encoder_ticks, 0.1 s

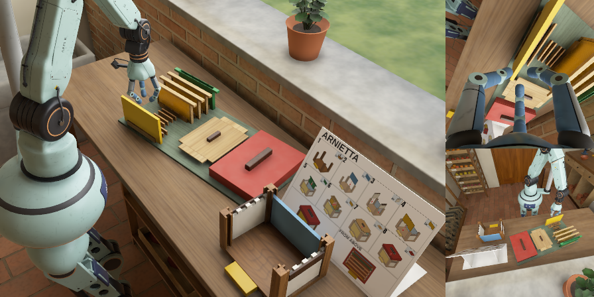R joints -39 19 124 -7 34 20, 302 247 192, 0 -2 -100, 91 42 0, 30, tips 0 -23 147, 20 12 147, -20 12 146. Torso joints 315. Base. Camera 81 -1082 1131, 27 70 -66, 93 -36 0
1599,2267,3461,1971,2430,2279,30,0,-23,147,20,12,147,-20,12,146,315,0,0,2048

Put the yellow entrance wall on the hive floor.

1553,2315,3438,1975,2403,2312,30,0,-23,147,20,12,147,-20,12,146,315,0,0,2048
